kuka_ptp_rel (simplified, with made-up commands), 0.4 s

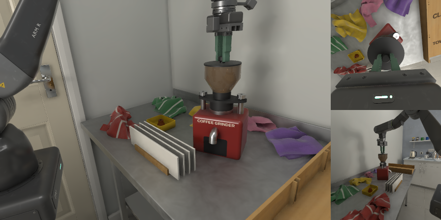R joints -4 45 46 0 89 4, 695 -24 316, 0 0 -100, 0 -100 0, 23. Torso joints 460. Base. Camera 306 -564 396, 31 88 -35, 93 -36 -7

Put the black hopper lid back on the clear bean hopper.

PTP_REL {A1 -0.07, A2 -0.07, A3 0.16, A4 0.00, A5 -0.10, A6 0.07}
GRIP(41.9)
